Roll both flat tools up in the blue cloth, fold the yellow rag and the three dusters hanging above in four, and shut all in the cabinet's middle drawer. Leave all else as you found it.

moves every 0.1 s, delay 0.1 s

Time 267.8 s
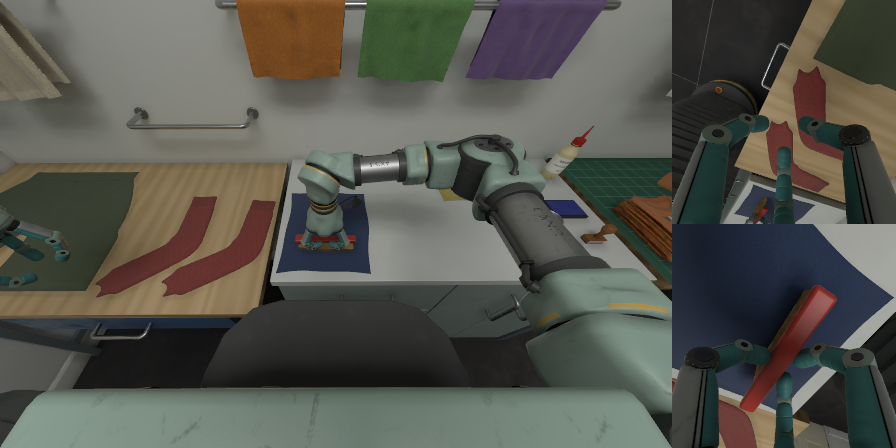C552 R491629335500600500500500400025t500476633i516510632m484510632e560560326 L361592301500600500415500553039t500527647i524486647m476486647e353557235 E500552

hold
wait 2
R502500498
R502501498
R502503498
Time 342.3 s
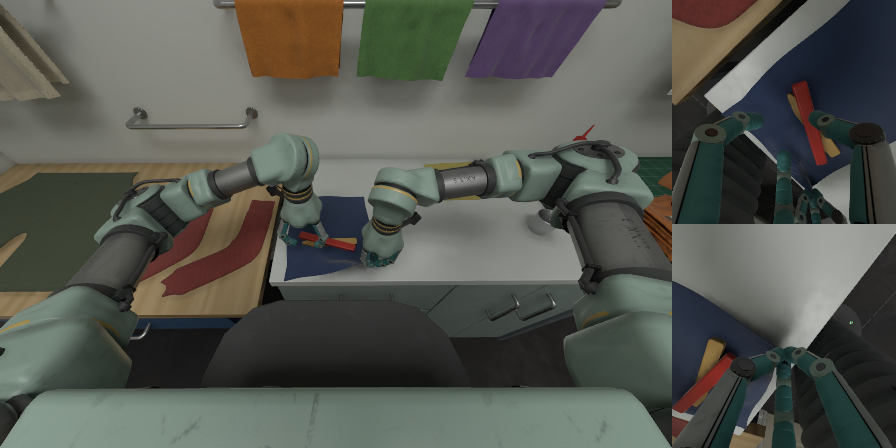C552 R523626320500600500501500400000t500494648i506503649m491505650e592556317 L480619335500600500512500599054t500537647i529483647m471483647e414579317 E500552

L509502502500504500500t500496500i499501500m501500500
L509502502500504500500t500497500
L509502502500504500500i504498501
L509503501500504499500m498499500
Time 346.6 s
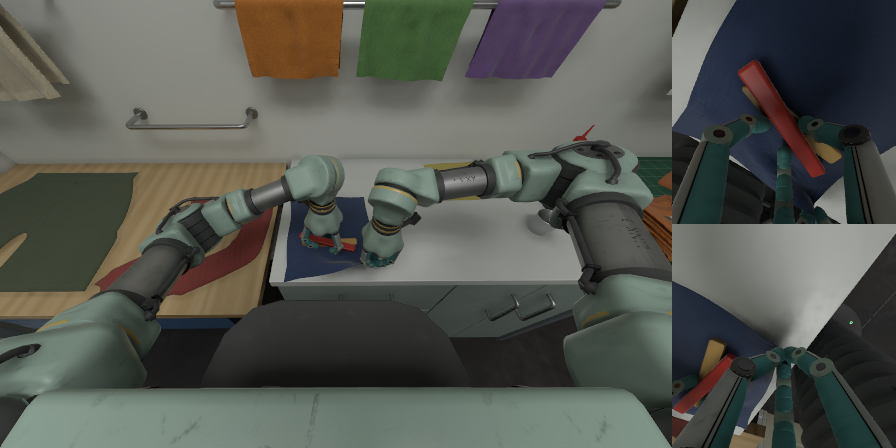C552 R523626320500600500501500400000t500494648i506503649m491505650e592556317 L490631337500600500529500596034t500526646i521488646m478488645e426590316 E500552

Lt500493498i491505497m508505497
Lt500493498
Lt500497500i501501501m499501501
Lt500501501i506499502m495498503
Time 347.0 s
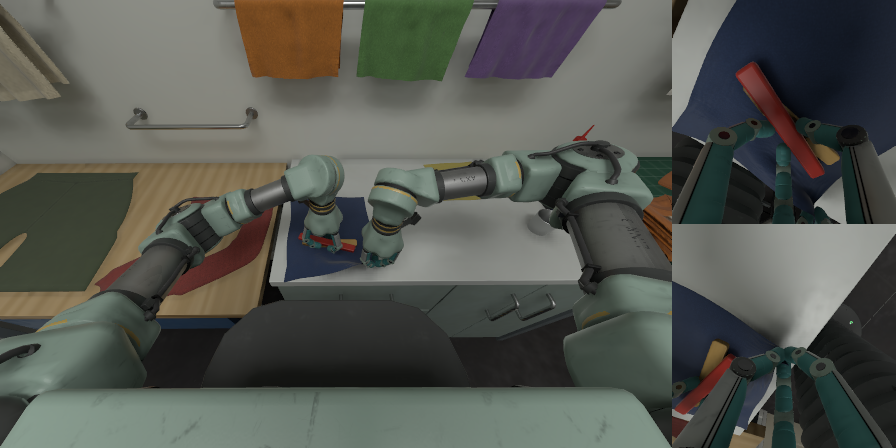C552 R523626320500600500501500400000t500494648i506503649m491505650e592556317 L490631337500600500529500596026t500524646i516489645m483489644e426590316 E500552

Lt500502501i506499502m494498503
L500499499500497500500m495498501
L501499499500495500500m498499500
L501499500500491500500m501500500
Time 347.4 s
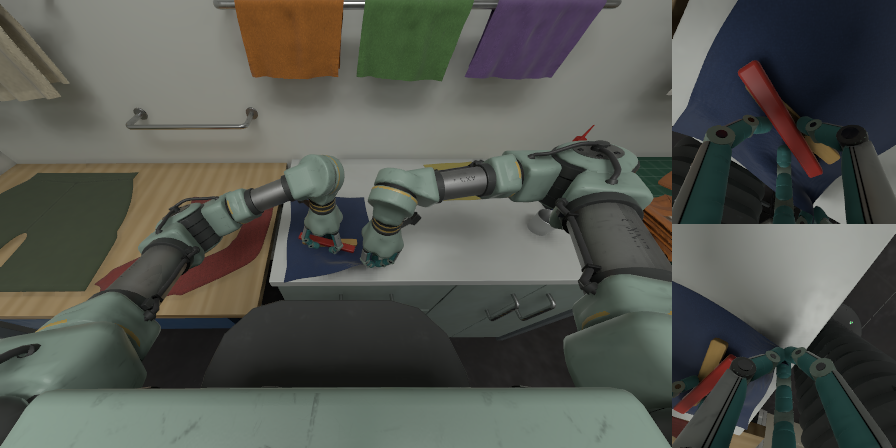C552 R523626320500600500501500400000t500494648i506503649m491505650e592556317 L490631337500600500528500596035t500526647i521488647m477487647e425589316 E500552

L501499500500490500500i501499500m501500500
L501499500500489500500m500500501
L501499500500488500500m499500500
L500500500500488500500
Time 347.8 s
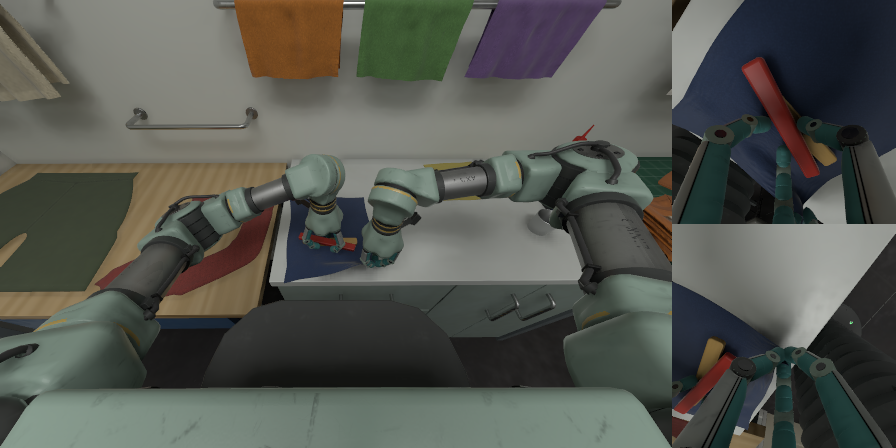C552 R523626320500600500501500400000t500494648i506503649m491505650e592556317 L491631338500600500516500599036t500526647i522487647m478487647e426588317 E500552

L500500500500488500500
L500500500500488500500
L501499500500488500500e502502500
L501499500500488500500
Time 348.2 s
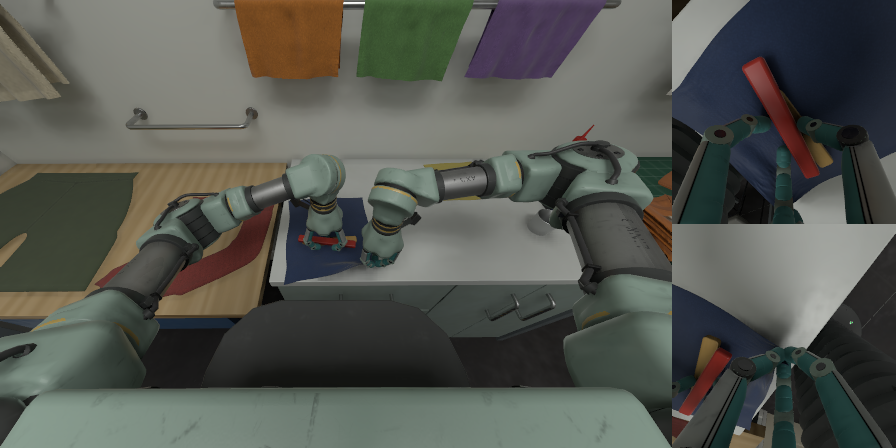C552 R523626320500600500501500400000t500494648i506503649m491505650e592557317 L491631338500600500502500600036t500526647i523487647m477487647e425587317 E500552

L501499500500490500500
L500499500500492500500
L500500499500494500500
Lt500501500
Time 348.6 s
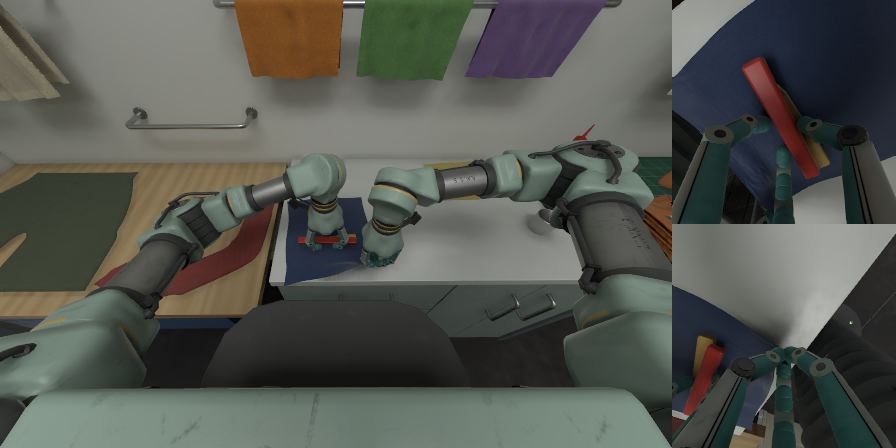C552 R523626320500600500501500400000t500494648i506503649m491505650e592556317 L492631339500600500492500600036t500526647i523487647m477487647e426587318 E500552

hold
hold
L499499499
Lt500499500
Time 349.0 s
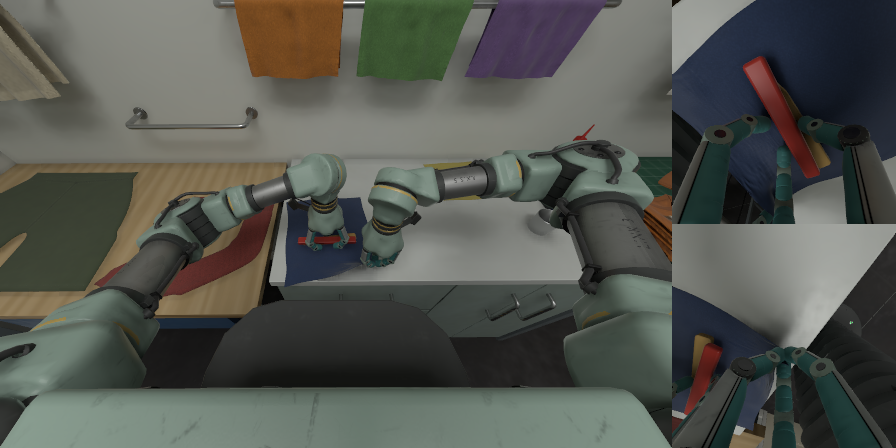C552 R523626320500600500501500400000t500494648i506503649m491505650e592556317 L492631339500600500490500600037t500527647i523487647m477487647e426587318 E500552

hold
hold
hold
hold
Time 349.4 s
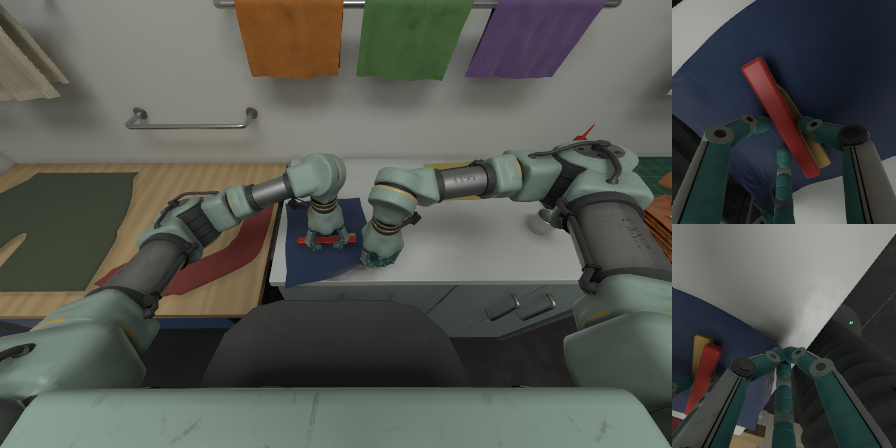C552 R523626320500600500501500400000t500494648i506503649m491505650e592556317 L492631339500600500490500600036t500526647i523487647m477487647e426587318 E500552

hold
Lt500499500
hold
hold
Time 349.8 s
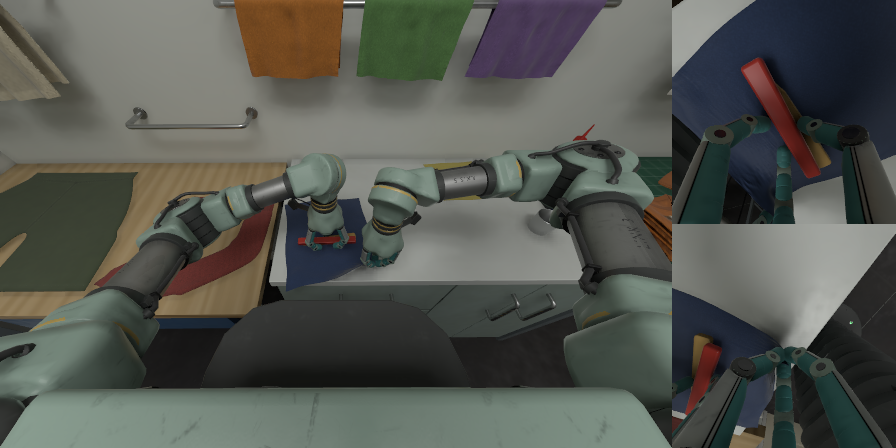C552 R523626320500600500501500400000t500494648i506503649m491505650e592556317 L491631339500600500491500600036t500526647i523487647m477487647e426587318 E500552

hold
hold
hold
hold
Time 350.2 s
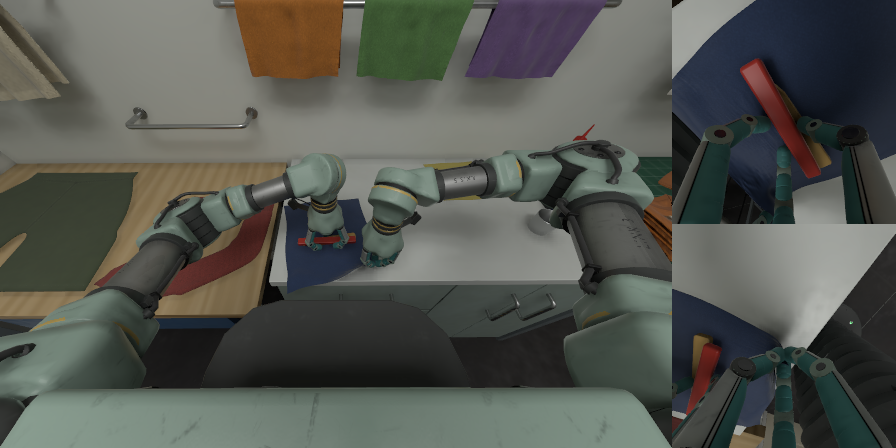C552 R523626320500600500501500400000t500494648i506503649m491505650e592556317 L491631339500600500491500600036t500526647i523487647m477487647e426587318 E500552

hold
hold
hold
hold
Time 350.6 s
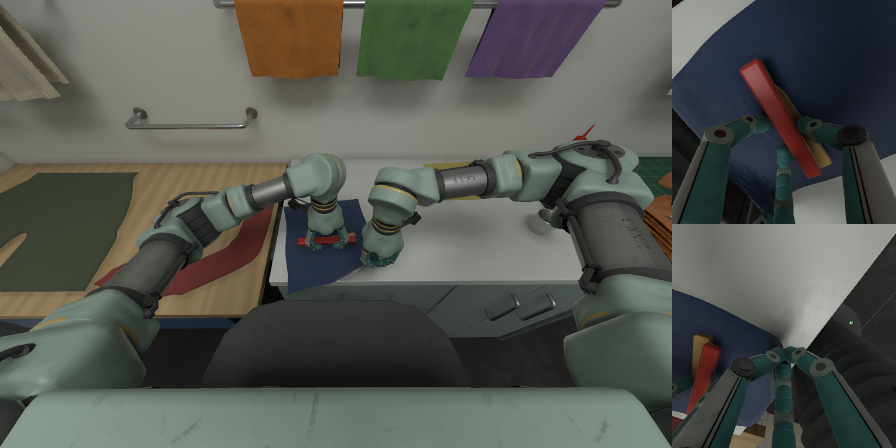C552 R523626320500600500501500400000t500494648i506503649m491505650e592556317 L492631339500600500491500600036t500526647i523487647m477487647e426587318 E500552

hold
hold
hold
hold
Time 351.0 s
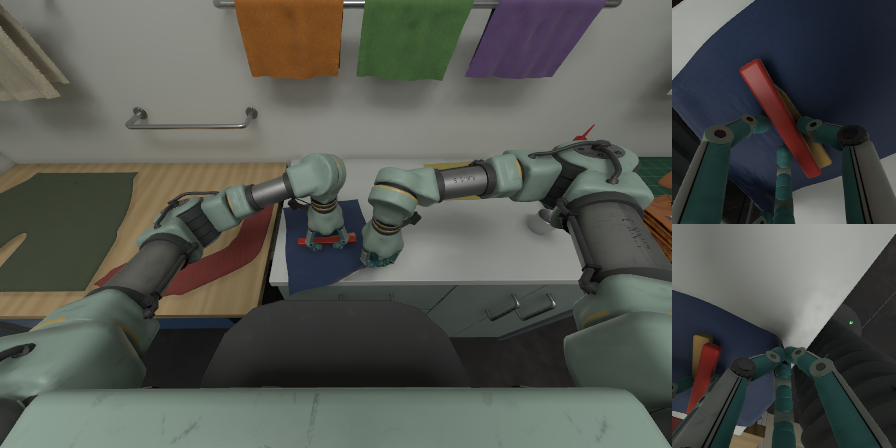C552 R523626320500600500501500400000t500494648i506503649m491505650e592556317 L492631339500600500491500600036t500526647i523487647m477487647e426587318 E500552

hold
hold
hold
hold
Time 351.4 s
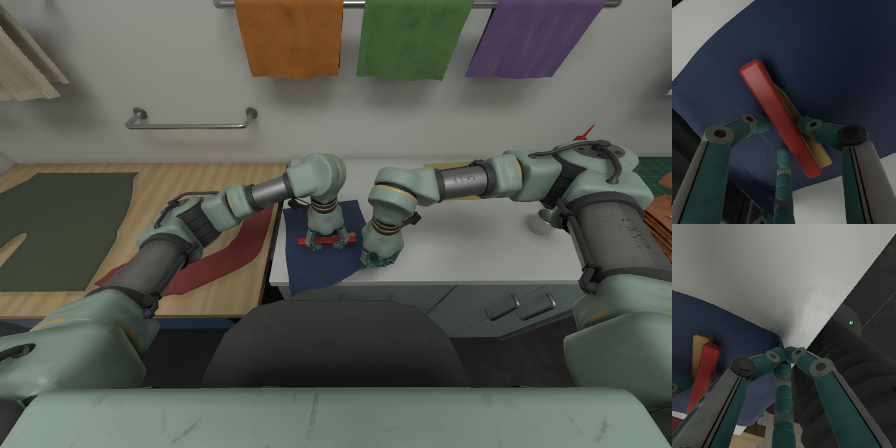C552 R523626320500600500501500400000t500494648i506503649m491505650e592556317 L492631339500600500491500600036t500526647i523487647m477487647e426587318 E500552

hold
Lt500501500
hold
hold
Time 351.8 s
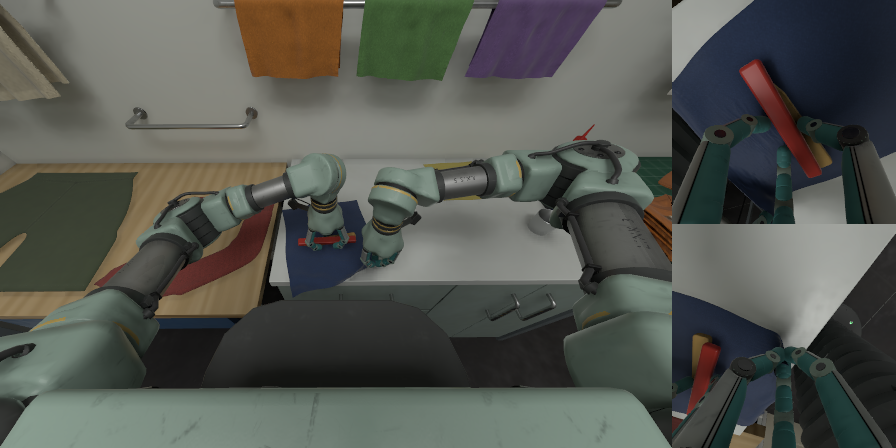C552 R523626320500600500501500400000t500494648i506503649m491505650e592556317 L492631339500600500491500600036t500526647i523487647m477487647e426587318 E500552

hold
Lt500499500
hold
hold
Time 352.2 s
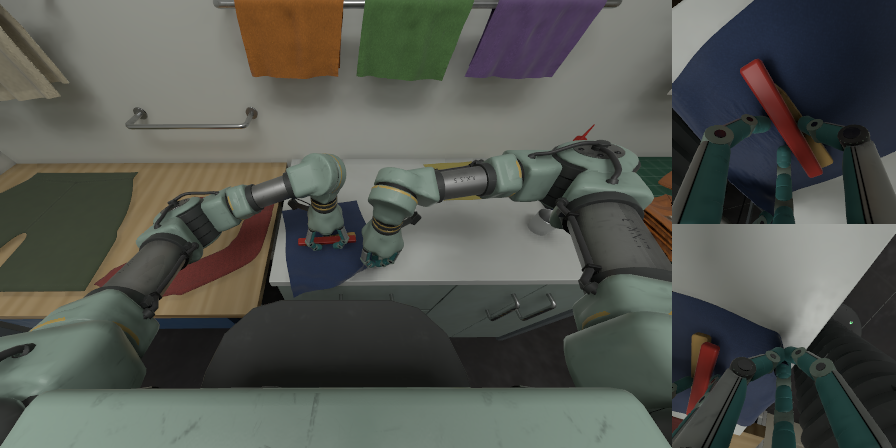C552 R523626320500600500501500400000t500494648i506503649m491505650e592556317 L492631339500600500491500600036t500526647i523487647m477487647e426587318 E500552

Lt500499500
hold
hold
hold
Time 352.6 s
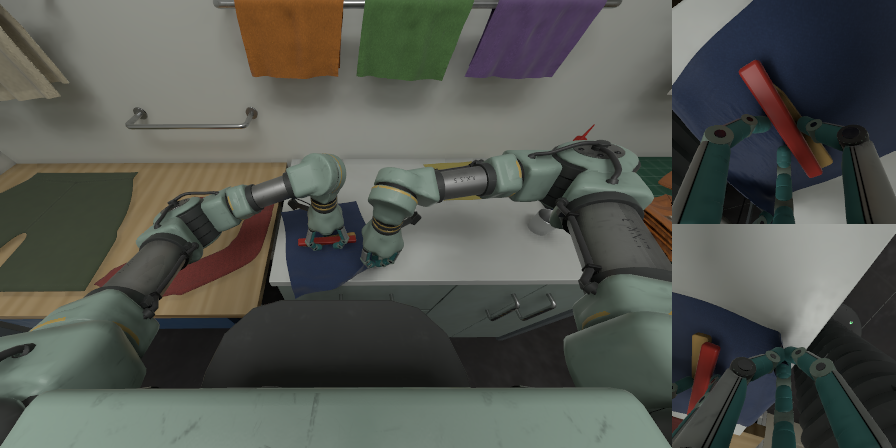C552 R523626320500600500501500400000t500494648i506503649m491505650e592556317 L492631339500600500491500600036t500526647i523487647m477487647e426587318 E500552

hold
hold
hold
hold
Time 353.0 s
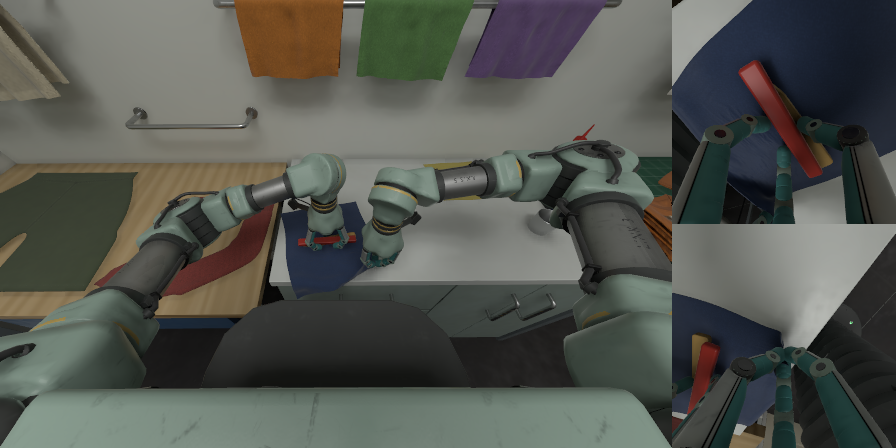C552 R523626320500600500501500400000t500494648i506503649m491505650e592556317 L492631339500600500491500600036t500526647i523487647m477487647e426587318 E500552

hold
hold
hold
hold
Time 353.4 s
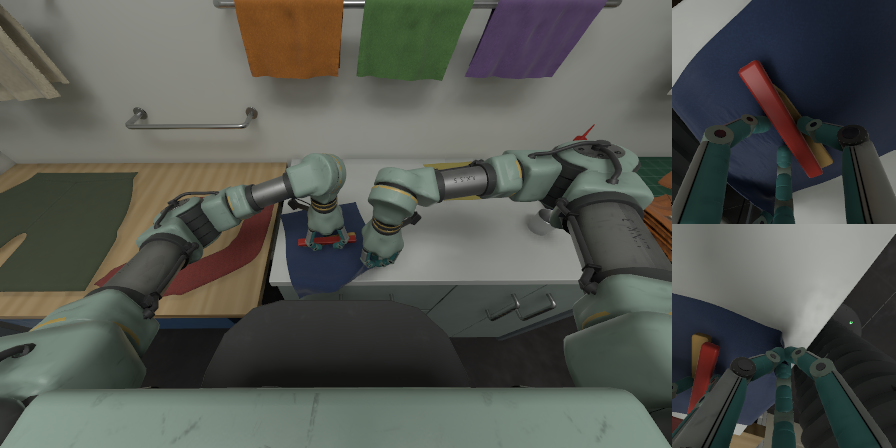C552 R523626320500600500501500400000t500494648i506503649m491505650e592556317 L492631339500600500491500600036t500526647i523487647m477487647e426587318 E500552

hold
hold
hold
hold
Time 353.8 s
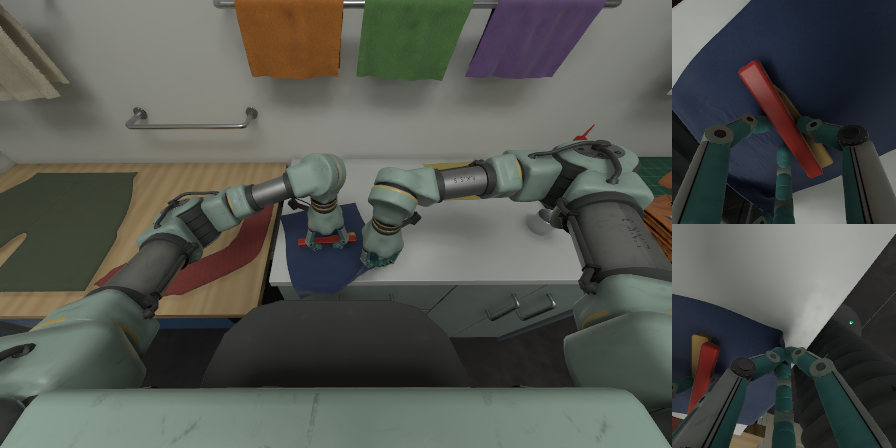C552 R523626320500600500501500400000t500494648i506503649m491505650e592556317 L492631339500600500491500600036t500526647i523487647m477487647e426587318 E500552

hold
hold
hold
hold
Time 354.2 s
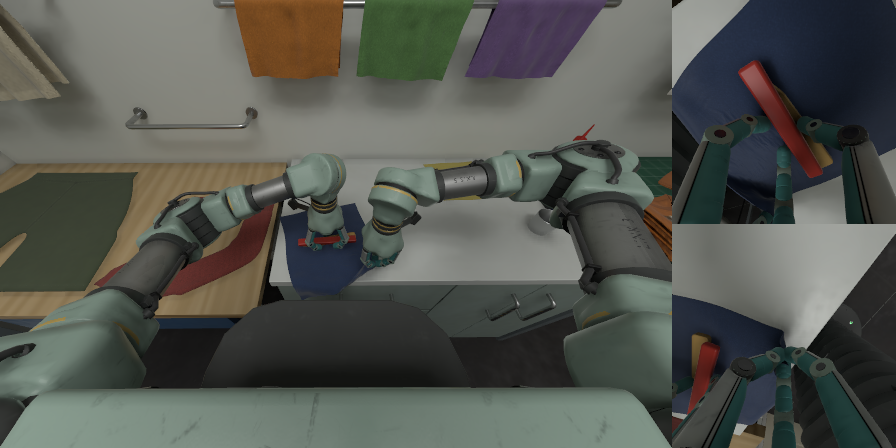C552 R523626320500600500501500400000t500494648i506503649m491505650e592556317 L492631339500600500491500600036t500526647i523487647m477487647e426587318 E500552

hold
hold
hold
hold
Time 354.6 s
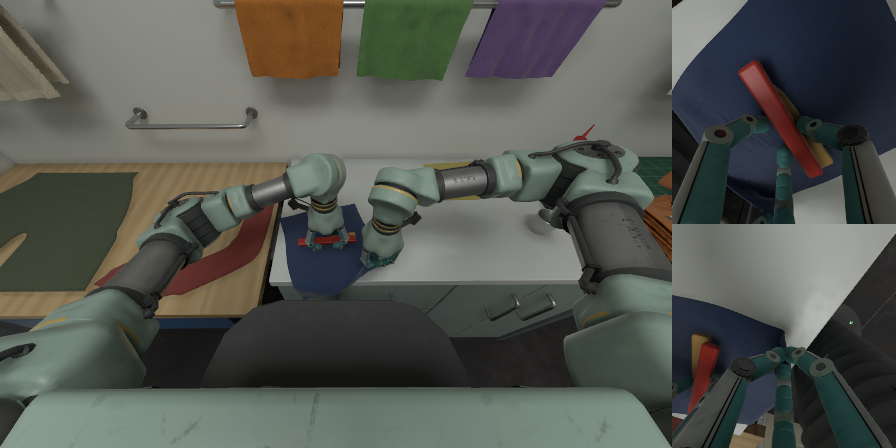C552 R523626320500600500501500400000t500494648i506503649m491505650e592556317 L492631339500600500491500600036t500526647i523487647m477487647e426587318 E500552

hold
hold
hold
hold
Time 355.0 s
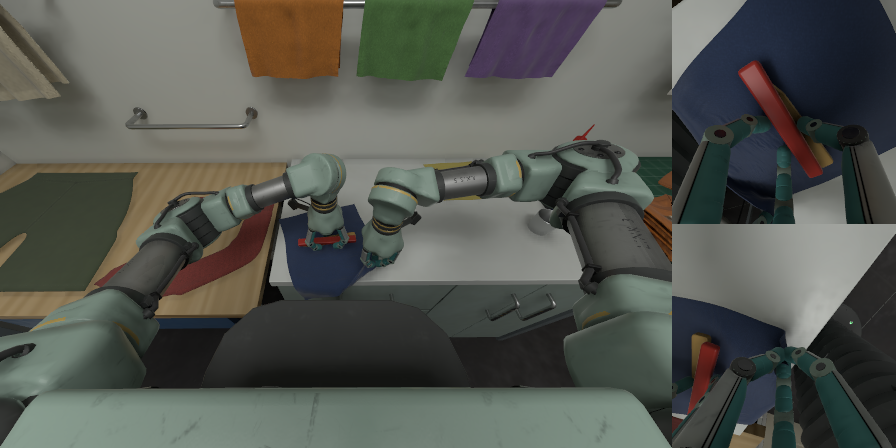C552 R523626320500600500501500400000t500494648i506503649m491505650e592556317 L492631339500600500491500600036t500526647i523487647m477487647e426587318 E500552

hold
Lt500500501
hold
hold
hold
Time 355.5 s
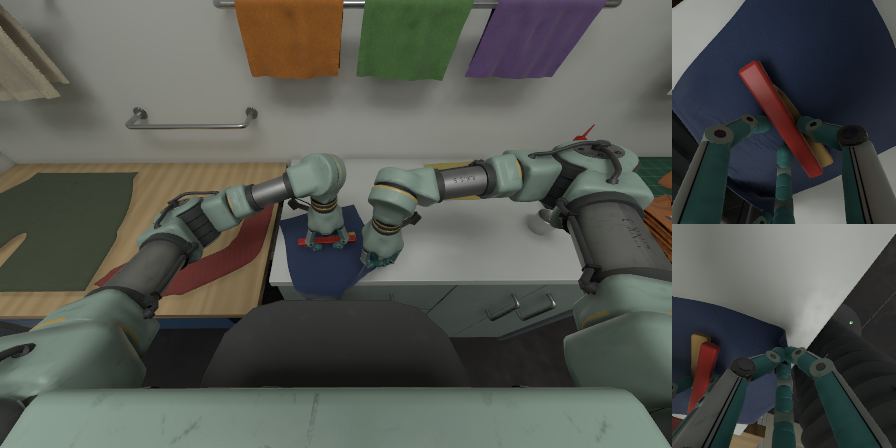C552 R523626320500600500501500400000t500494648i506503649m491505650e592556317 L492631339500600500491500600036t500526647i523487647m477487647e426587318 E500552

L500500499t500500499
hold
hold
hold
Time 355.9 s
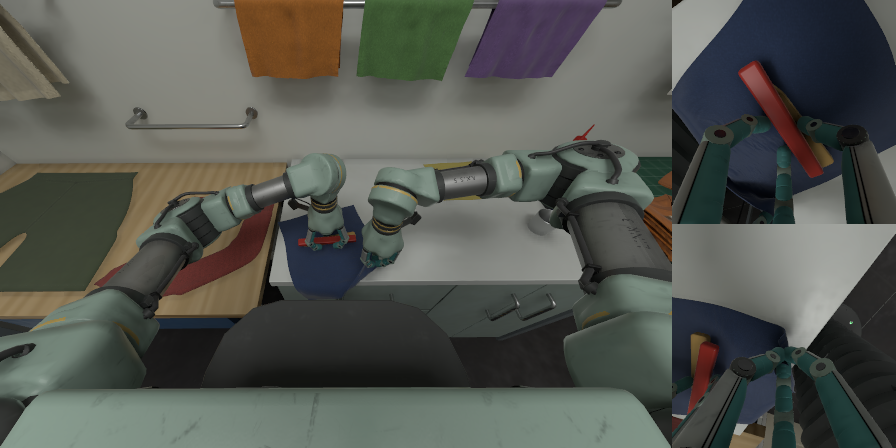C552 R523626320500600500501500400000t500494648i506503649m491505650e592556317 L492631339500600500491500600036t500526646i523487647m477487647e426587318 E500552

hold
hold
hold
hold
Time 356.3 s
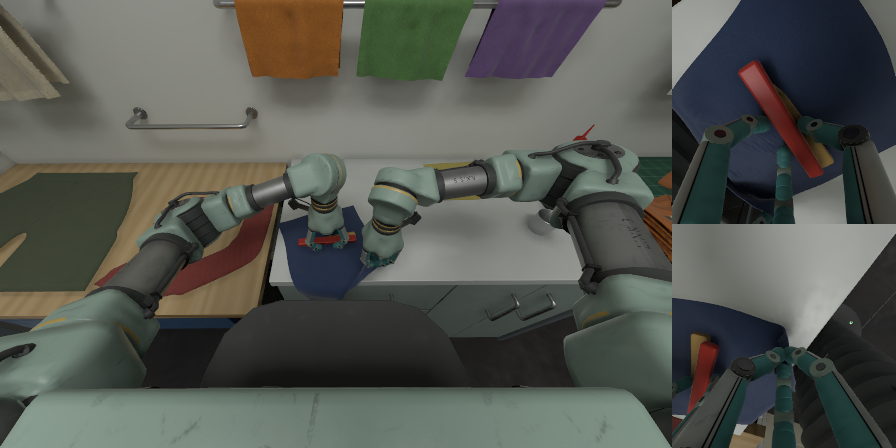C552 R523626320500600500501500400000t500494648i506503649m491505650e592556317 L492631339500600500491500600036t500526646i523487647m477487647e426587318 E500552

hold
hold
hold
hold
